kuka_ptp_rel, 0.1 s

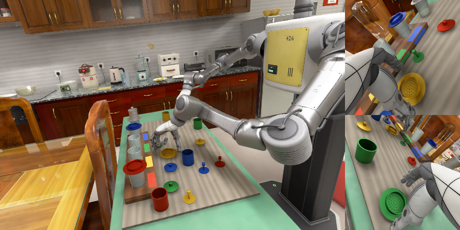R joints -2 73 -21 128 60 -46 5, 480 -371 50, 2 2 -100, 78 62 2, 95, tips 10 -5 134, 26 106 135, 7 107 135, -11 43 71. L joints 50 29 -63 100 30 -66 48, 657 -7 49, 2 -1 -100, -86 50 -2, 94, tips 10 4 134, 25 -106 136, 7 -106 135, -11 -43 71. Torso joints 733. Base. Camera 732 712 485, -14 -92 -37, -97 20 -11

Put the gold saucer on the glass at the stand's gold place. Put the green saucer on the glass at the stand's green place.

R: PTP_REL {A1 -0.08, A2 -0.72, A3 -0.56, A4 -0.54, A5 -0.70, A6 0.24, A7 -0.32}
R: GRIP(94.7)
L: PTP_REL {A1 -0.44, A2 -0.24, A3 -0.21, A4 -0.63, A5 -0.48, A6 0.64, A7 -0.12}
L: GRIP(93.8)
